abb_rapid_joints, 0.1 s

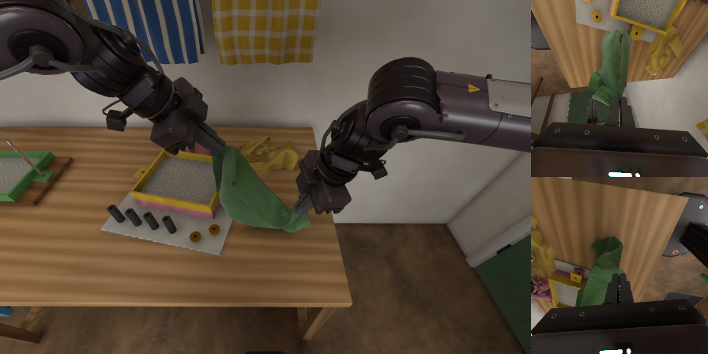R joints 111 45 -99 121 -69 16 67, 423 -75 191, 7 30 -95, -97 -20 -13, 2. L joints 123 54 -98 115 -62 25 70, 482 91 310, 23 -50 -83, 97 1 26, 2. Torso joints 686. Base. Head 0 47. Camera 135 0 596, 68 0 -73, 0 -100 0
T_ROB_R: MoveAbsJ [111.2,45.4,-99.2,120.7,-68.8,15.6,66.8], vmax, fine, tool0;
T_ROB_R: g_MoveTo 1.7;
T_ROB_L: MoveAbsJ [123.1,54.1,-98.4,114.8,-62.4,24.9,69.9], vmax, fine, tool0;
T_ROB_L: g_MoveTo 2.1;
Set_torso [685.9];
Set_base [0.0,0.0,0.0];
Set_head [0.0,47.0];

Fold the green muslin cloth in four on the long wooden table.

T_ROB_R: MoveAbsJ [113.8,49.8,-96.8,122.2,-68.8,19.3,68.2], vmax, fine, tool0;
T_ROB_R: g_MoveTo 0.0;
T_ROB_L: MoveAbsJ [124.4,55.4,-97.7,115.9,-63.7,26.5,69.8], vmax, fine, tool0;
T_ROB_L: g_MoveTo 0.0;
